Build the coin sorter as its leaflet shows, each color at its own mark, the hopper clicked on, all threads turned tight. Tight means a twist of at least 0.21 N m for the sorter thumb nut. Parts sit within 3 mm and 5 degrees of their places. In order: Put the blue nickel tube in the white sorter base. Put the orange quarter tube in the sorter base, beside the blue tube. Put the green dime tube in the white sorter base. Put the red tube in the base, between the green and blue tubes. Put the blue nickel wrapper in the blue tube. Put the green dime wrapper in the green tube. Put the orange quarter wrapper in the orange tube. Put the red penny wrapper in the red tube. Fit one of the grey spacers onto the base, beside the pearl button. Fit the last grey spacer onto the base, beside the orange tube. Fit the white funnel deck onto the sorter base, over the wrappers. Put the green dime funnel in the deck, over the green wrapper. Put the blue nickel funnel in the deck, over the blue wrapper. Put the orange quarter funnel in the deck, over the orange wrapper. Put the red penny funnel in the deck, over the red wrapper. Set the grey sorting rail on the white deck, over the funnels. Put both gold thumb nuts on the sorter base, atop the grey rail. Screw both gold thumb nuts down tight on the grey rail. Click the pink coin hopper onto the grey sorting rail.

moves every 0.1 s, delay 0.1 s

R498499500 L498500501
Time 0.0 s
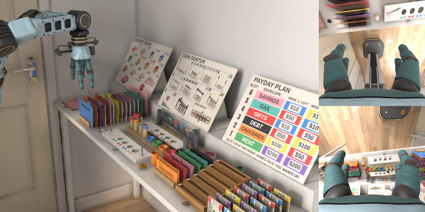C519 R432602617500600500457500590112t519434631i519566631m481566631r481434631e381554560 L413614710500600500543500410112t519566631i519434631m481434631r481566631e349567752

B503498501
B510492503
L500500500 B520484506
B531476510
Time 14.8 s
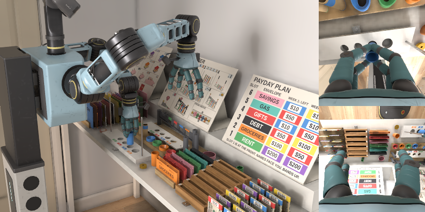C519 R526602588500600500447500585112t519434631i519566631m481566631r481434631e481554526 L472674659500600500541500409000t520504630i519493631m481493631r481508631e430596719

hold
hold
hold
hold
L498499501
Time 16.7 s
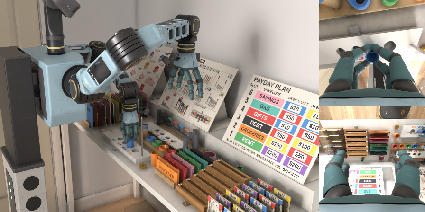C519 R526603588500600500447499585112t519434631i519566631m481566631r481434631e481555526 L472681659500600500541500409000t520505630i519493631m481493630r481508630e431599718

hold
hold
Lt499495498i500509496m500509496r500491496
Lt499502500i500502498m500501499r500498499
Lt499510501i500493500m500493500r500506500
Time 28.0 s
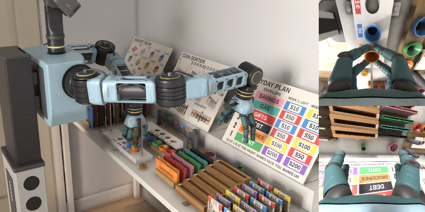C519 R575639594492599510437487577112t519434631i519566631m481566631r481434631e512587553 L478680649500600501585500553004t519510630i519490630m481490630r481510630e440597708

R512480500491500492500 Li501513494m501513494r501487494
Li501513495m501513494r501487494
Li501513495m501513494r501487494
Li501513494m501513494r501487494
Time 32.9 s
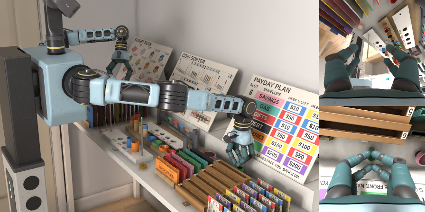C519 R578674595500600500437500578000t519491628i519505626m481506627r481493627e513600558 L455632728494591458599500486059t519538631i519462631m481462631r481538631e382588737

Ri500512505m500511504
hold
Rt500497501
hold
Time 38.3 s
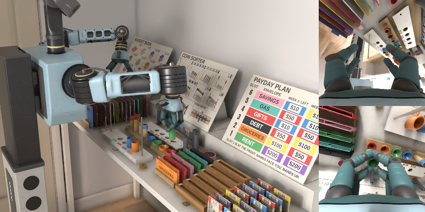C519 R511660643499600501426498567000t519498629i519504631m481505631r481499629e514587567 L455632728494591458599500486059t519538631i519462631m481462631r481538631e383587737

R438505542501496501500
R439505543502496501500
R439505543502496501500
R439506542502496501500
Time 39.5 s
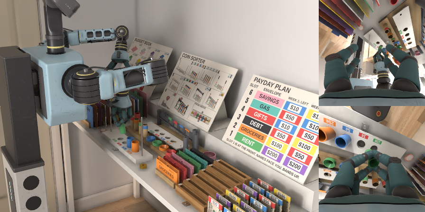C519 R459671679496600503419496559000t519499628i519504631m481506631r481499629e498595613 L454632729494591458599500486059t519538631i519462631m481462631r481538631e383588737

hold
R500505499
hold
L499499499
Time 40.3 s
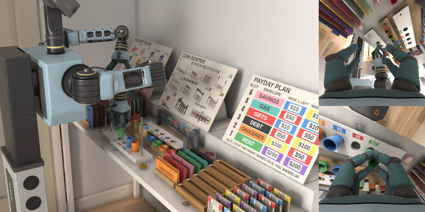C519 R459674679496600504419495558000t519499628i519505632m481506631r481499629e497597613 L454632728494590458599500486059t519538631i519462631m481462631r481538631e383588737

R500500498
hold
hold
R501500498502500503500
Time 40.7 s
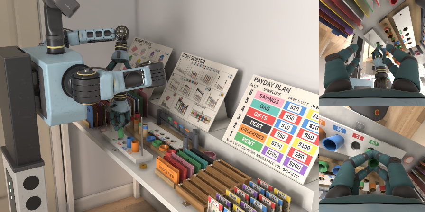C519 R459674679496600504419495558000t519499628i519505632m481506631r481499629e497597613 L454632728494590458599500486059t519538631i519462631m481462631r481538631e383588737

R502501497505500506500
R503503497508500510500
R504504496509500513500
R503504496508500512500
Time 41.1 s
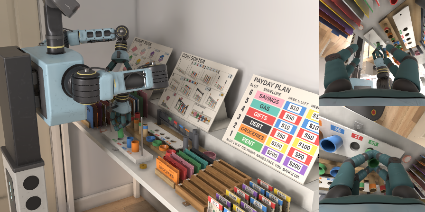C519 R459675679488599510420484558000t519499628i519504631m481506631r481500629e501599609 L454632728494590458599500486059t519538631i519462631m481462631r481538631e383588737

R502503497506500509500r500512494
R501506498504500505500
R500509499
R500512499
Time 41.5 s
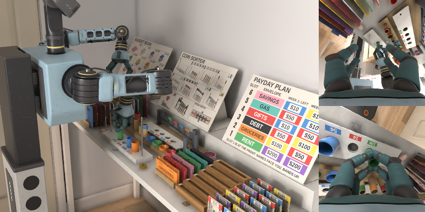C519 R460677679480597515421475557000t519499628i519504631m481506631r481499629e503602604 L454632728494590458599500486059t519538631i519462631m481462631r481538631e383588737

R500512499
R500510498t499505498
hold
Rm500482491
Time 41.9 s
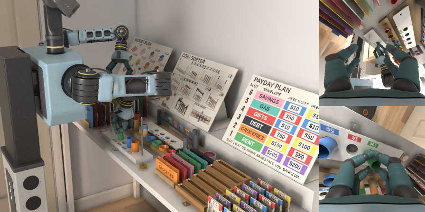C519 R460680679480597515422475557000t519499628i519505632m481508632r481500629e503603604 L454632728494591458599500486059t519538631i519462631m481462631r481538631e383588737

hold
hold
R500503498503500502500
R500504497506500503500t500505498
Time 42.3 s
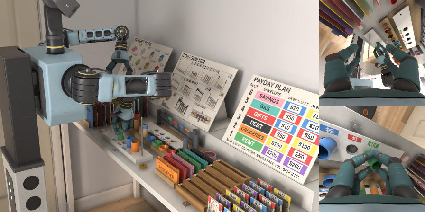C519 R460680679479597516422474557000t519499628i519506632m481508632r481500629e503604604 L454632728494591458599500486059t519538631i519462631m481462631r481538631e383588737

R501506497510500506500
R501507496512500507500
R501507496511500506500
R501507497508500504500
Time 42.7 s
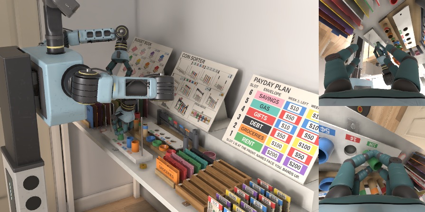C519 R460681679473593526424463553000t519499628i519507632m481511633r481500629e506606598 L454632728494591458599500486059t519538631i519462631m481462631r481538631e383588737

hold
R501505498502500501500
hold
Ri500479489
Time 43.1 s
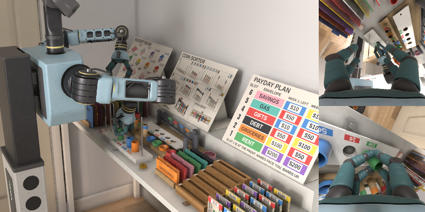C519 R460681679471591529425459552000t520500628i519508633m481511633r481501629e507607596 L454632728494591458599500486059t519538631i519462631m481462631r481538631e383588737

hold
hold
R500500498
R500496498501500500500
R501496498503500502500
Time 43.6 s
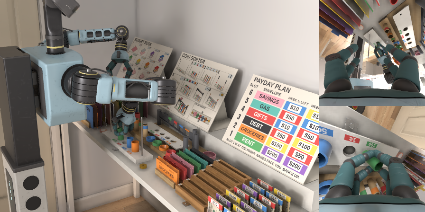C519 R460681678471591529425459552000t520499628i519508633m481511633r481501629e507607596 L454632728494591458599500486059t519538631i519462631m481462631r481538631e383588737

R501497499506500504500
R501498498509500507500
R500499498511500509500
R501499498510500509500
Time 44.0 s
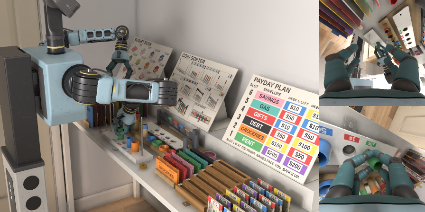C519 R460680679467588534427453549000t519499628i519508633m481510633r481500629e508609591 L455632728494590458599500486059t519538631i519462631m481462631r481538631e383588737

R500501499507500507500
R500504499
R500509499502500502500
R499511499
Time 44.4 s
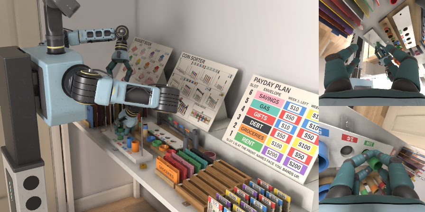C519 R460680679460582540431444546000t519499628i519508633m481510633r481500629e509613588 L455632728494591458599500486059t519538631i519462631m481462631r481538631e383588737

R500512499
R500510499
Rt499502499i500484492m500484492r500507496
hold
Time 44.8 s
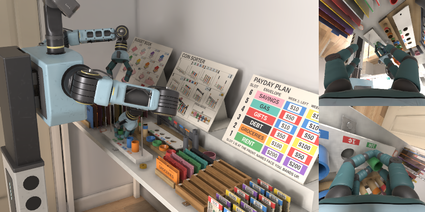C519 R460684679460582541431444545000t519499628i519508633m481510633r481500629e508614588 L455632728494591458599500486059t519538631i519462631m481462631r481538631e383588737

Rt499503499i500482491m500482491r500509495
Rt499505499i500481490m500481491r500511495
Rt499506498i500479489m500480490r500512494
L500499499500501500500
Rt499499500i500487493m500487493r500504497 L502495500500506499500
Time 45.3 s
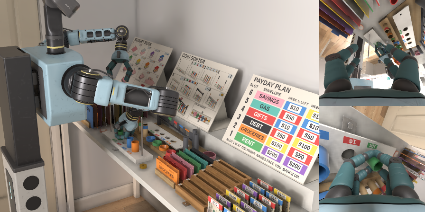C519 R460684678460582541431444545000t519499628i519508633m481510633r481500629e508614588 L454632728494591458599500486059t519538631i519462631m481462631r481538631e383588737

Rt499488502i500502497m500501497r500490501 L504491501498513498500t500494500i500506500m500506500r500494500
Rt499480502i500513498m500511498r500480502 L508495502497525497500t500488500i500512500m500512500r500488500
Rt500481503i500515499m500513499r500481502 L512502503496535496500t500488500i500512500m500512500r500488500
R500498499t500486501i500513500m500512500r500484501 L514510504495543494500t500488500i500512500m500512500r500488500
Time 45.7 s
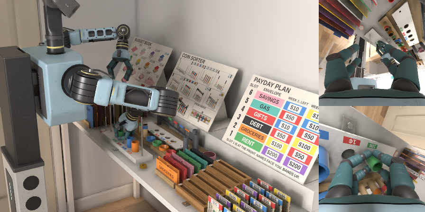C519 R460684679460582541431444545012t518486630i519514631m481514631r481488630e508614588 L456630729489590457596498471044t519530631i519469632m481469631r481531631e388587737

Rt500489501i500506500m500506500r500493500 L515513505495547493500t500497499i500503499m500503499r500497499
R500498498t500489502m500502500 L515515505495549491500t500495499i500508498m500508498r500492498
R500497498t500490502 L515516505496549490500t500495500i500506500m500505500r500495500
R500496498i500499500 L515516504497550489500t500496500i500504500
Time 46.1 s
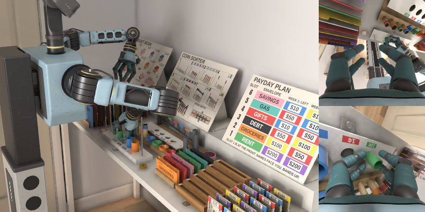C519 R460683679460582541431444545027t519480630i519523631m481523631r481478631e508614588 L460634731476589461570488430027t519522631i519478631m481478630r481522630e400589735

R500495498t500492502 L515516504497550488500i500503501m500503501r500497501e525501492
R500493499 L515516504498549487500t500497499i500506498m500506498r500494498
R499490499 L514516505499549487500t500501500i500501500m500501500r500499500
R499480499t500498501 L513516505500548486500t500496499i500506498m500506498r500494498
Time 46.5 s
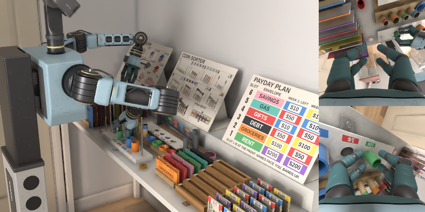C519 R460681679460582541431444546033t519472632i519522631m481523631r481478631e509613588 L465640734469591473524479405018t519517630i519483630m481483630r481517630e406589733

R500469497501499500500t500495499i500509500m500508500r500492500 L513515505500547485500t500501501i500498501m500499501r500502501
R507458491502494500500t500490499i500516500m500515500r500484500 L513515504500546484500r500502501
R516451482504488501500 L513515504500545483500
R526450472507481501500t500495500m500509500r500491500 L512516504501544483500
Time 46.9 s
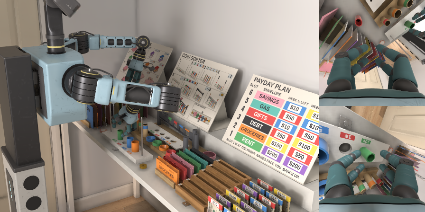C519 R461672678459582541430443543051t519465631i519532631m481532631r481468631e511608584 L469645736474596487473479406019t519518631i519483631m481483631r481517631e407591733

R533451464509476501500 L512519505501543482500
R537454458511473500500i500502500 L511527504502541482500
R540456456511471499500 L510537504502538483500
R541459455512469498500 L508550503502530486500
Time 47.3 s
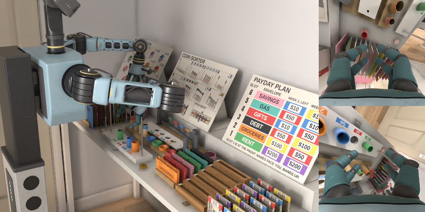C519 R471658667450578538422441521059t519462631i519537631m481537631r481463631e513605570 L473652738488599497431490428020t519518631i519482631m481483631r481518631e402594735

R543461454512468497500 L505559503501521490500
R543463453513468496500 L502556501501513493500
R544464452513468495500 L500546500
R545468450513467494500 L499529499
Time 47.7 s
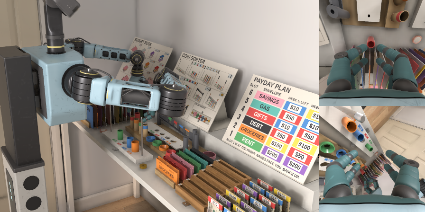C519 R484646654442576530419443487060t519462631i519538631m481538631r481462631e513603559 L475668739498600500416498446020t519518631i519482631m481483631r481518631e400600735

R546473449514467492500
R547478448514466491500 L499506499
R548482447514466489500
R548485446514466488500e496489482
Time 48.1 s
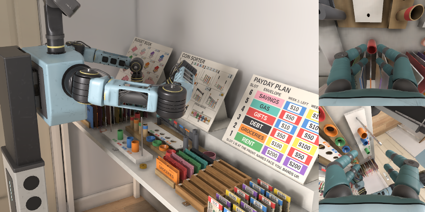C519 R499638639440577522425455452060t519462631i519538631m481538631r481462631e512601552 L475674739500600500415500447020t519518631i519482631m481483631r481518631e400602735

R548486446515467486500
R548486446515468485500
R548486445515468483500
R548487445514469482500
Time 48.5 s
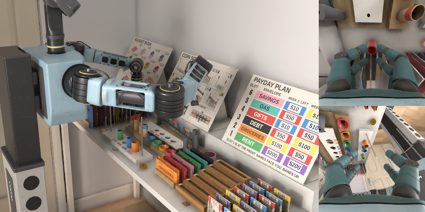C519 R514633623445582515441475423060t519462631i519538631m481538631r481462631e510597545 L475674739500600500415500447020t519518631i519482631m481483631r481518631e400602735

R546488447514471482500
R537494457511477484500
R526500468508483488500
R515503481
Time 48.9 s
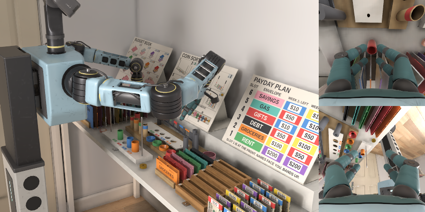C519 R528631608456589514463496407060t519462631i519538631m481538631r481462631e507596539 L475674739500600500415500447020t519518631i519482631m481483631r481518631e400602735

hold
hold
R500500499500499499500
hold
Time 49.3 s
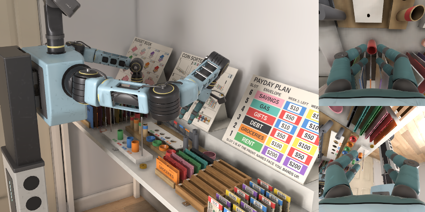C519 R531632605459590513468500405060t519462631i519538631m481538631r481462631e507596538 L475674739500600500415500447020t519518631i519482631m481483631r481518631e400602735

hold
L499508500
L500516500
L500521500
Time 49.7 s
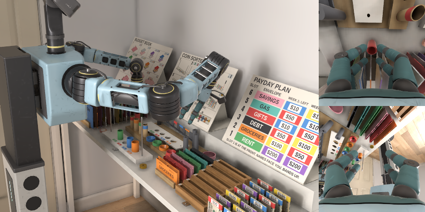C519 R531632605460591513469500405060t519462631i519538631m481538631r481462631e507596538 L475676739500600500415500447020t519518631i519482631m481483631r481518631e401602735

L499520500t500495500i500505500m500505500r500495500
L499515499
L498509500t500495500i500505500m500505500r500495500
Lt500495500i500505500m500505500r500495500
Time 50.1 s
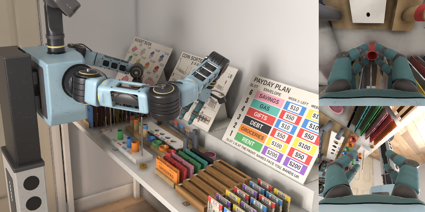C519 R531632605460591513469500405060t519462631i519538631m481538631r481462631e507596538 L475681739500600500415500447011t519514631i519486631m481487631r481514631e402604734

Lt500495500i500505500m500505500r500495500
Lt500495500i500505500m500505500r500495500
Lt500494500i500505500m500505500r500495500
Lt500500499i500505500m500500499r500494500
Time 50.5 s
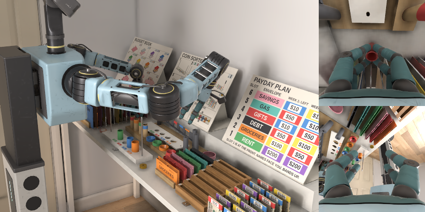C519 R531632605460591513469500405060t519462631i519538631m481538631r481462631e507596538 L475682739500600500415500447000t519508632i519491631m481491632r481509631e402605734

L499500499t500497499i500504498m500505498r500495498
Lt500494497i500510495m500511495r500491495
Lt500489495i500514492m500517492r500486492
Lt500489495i500515492m500517492r500485492
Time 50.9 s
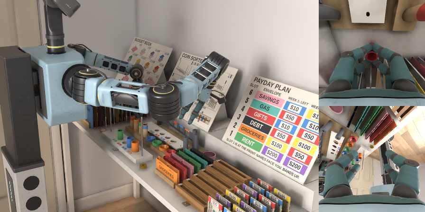C519 R531632605460591513469500405060t519462631i519538631m481538631r481462631e507596538 L475682739500600500415500447000t519506630i519494630m481494630r481506630e402605734

L499498500
L499493500e502495500
L499488500e501492501
L499489500
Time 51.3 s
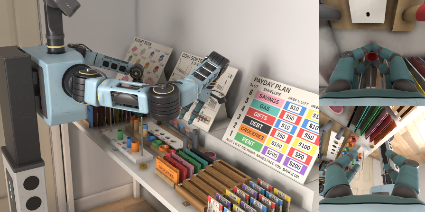C519 R531632605460591513469500405060t519462631i519538631m481538631r481462631e507596538 L475680739500600500415500447000t519505630i519494630m481494630r481506630e402604734

hold
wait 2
L499499499
hold
L499497498
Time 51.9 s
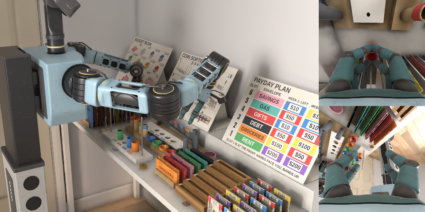C519 R531632605460591513469500405060t519462631i519538631m481538631r481462631e507596538 L475679739500600500415500447000t519505630i519494630m481494630r481506630e402602734

L498488494
L497477487
L495465474
L493457462
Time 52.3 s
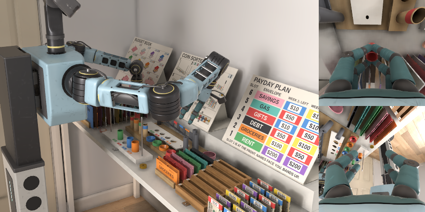C519 R531632605460591513469500405060t519462631i519538631m481538631r481462631e507596538 L475674736500600500415500447000t519505630i519494630m481494630r481506630e400600735

L492453453
L491454447
L490463441
L489474436
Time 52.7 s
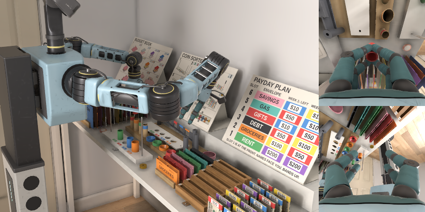C519 R531632605460591513469500405060t519462631i519538631m481538631r481462631e507596538 L473660721500600501415501447000t519505630i519494630m481494630r481506630e398596736

L488486432
L487496429
L487504428
L487510428e529503490
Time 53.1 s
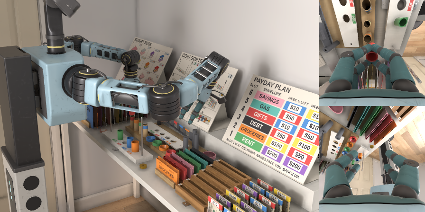C519 R531632605460591513469500405060t519462631i519538631m481538631r481462631e507596538 L470657700500600501415501447000t519505630i519494630m481494630r481506630e402595735

L488514429
L488518431
L488526436
L489534443
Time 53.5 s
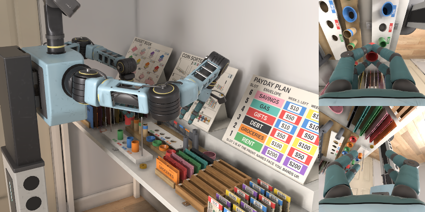C519 R531632605460591513469500405060t519462631i519538631m481538631r481462631e507596538 L467662679500600501415500447000t519505630i519494630m481494630r481506630e412597731

L492537460
L495534477
L497523491
L498513497
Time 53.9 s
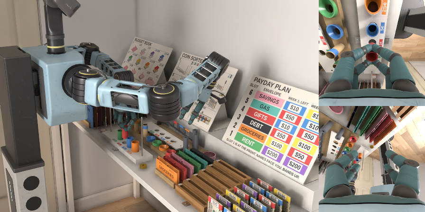C519 R531632605460591513469500405060t519462631i519538631m481538631r481462631e507596538 L466673669499600501415500447000t519505630i519494630m481494630r481506630e419603727

hold
hold
hold
hold
L499502501
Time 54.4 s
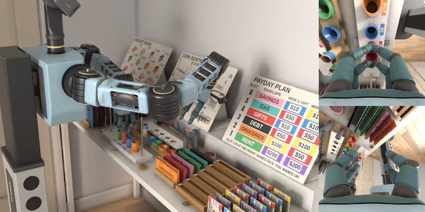C519 R531632605460591513469500405060t519462631i519538631m481538631r481462631e507596538 L465674668500600500415500447000t519505630i519494630m481494630r481506630e419604727

L499506501
L499510501
L499512500
L499513500
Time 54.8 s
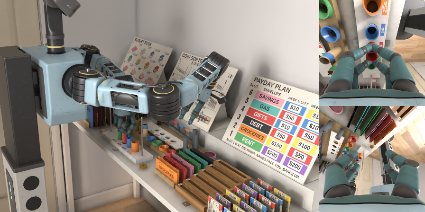C519 R531632605460591513469500405060t519462631i519538631m481538631r481462631e507596538 L466677669500600500415500447000t519505630i519494630m481494630r481506630e419605727

L499513500
hold
hold
L499504500
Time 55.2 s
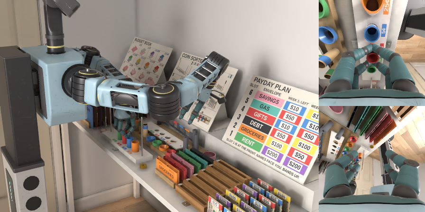C519 R531632605460591513469500405060t519462631i519538631m481538631r481462631e507596538 L465679669500600500415500447000t520504630i519498628m481498629r481504630e419606726

Lm500511494
hold
hold
L500504500498500501500
